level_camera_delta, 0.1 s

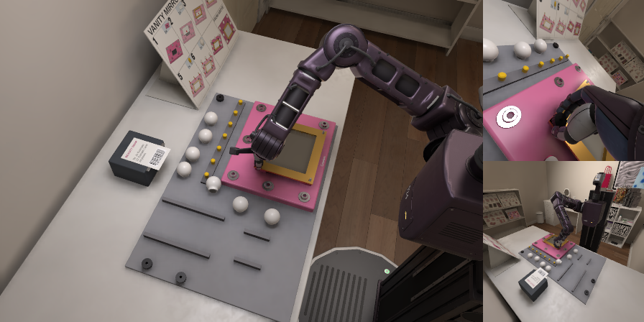R 85 877 614, -1 99 -11, 11 11 99, 20, tips 12 23 104, 20 55 106, 5 55 105, -8 36 47, -18 35 43. Base. Camera 943, 3 82 57, 100 -4 0

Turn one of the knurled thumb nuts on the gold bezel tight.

R500501500500497500504t500497500i500503500m499503500r500499500l501499501 B500500500
